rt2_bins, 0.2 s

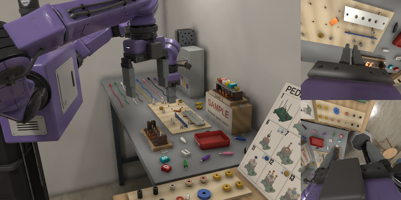R 410 -246 313, 1 0 -100, -76 -65 0, 94. L 486 221 101, 0 -1 -100, 32 -95 1, 12. Base. Camera 441 -968 545, -3 94 -35, 100 1 -6

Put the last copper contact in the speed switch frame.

0 128 128 128 128 128 128 0 135 142 127 129 128 160 223 128 128 128
